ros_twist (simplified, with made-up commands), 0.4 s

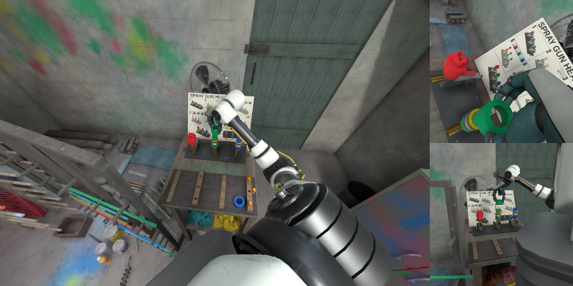R 502 -433 1053, -1 0 -100, 99 -13 -1, 44, tips 15 16 124, 24 74 126, 6 75 125, -10 43 56, -22 42 51. Base. Head -40 45. Camera 55 -57 1538, 54 -45 -71, -64 -77 0

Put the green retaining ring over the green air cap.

twist: {linear: {x: 0.019, y: -0.005, z: -0.057}, angular: {x: 0.00, y: 0.00, z: 0.03}}
gripper: {position: 0.030}
thumb: {thumb_x: 0.000, thumb_y: 0.000, thumb_z: 0.000}
index: {index_x: 0.000, index_y: 0.000, index_z: 0.000}
middle: {middle_x: 0.000, middle_y: 0.000, middle_z: 0.000}
ring: {ring_x: 0.000, ring_y: 0.000, ring_z: 0.000}
little: {little_x: 0.000, little_y: 0.000, little_z: 0.000}
cmd_vel: {linear: {x: 0.000, y: 0.000}, angular: {z: 0.000}}
head: {pan: 0.00, tilt: 0.00}
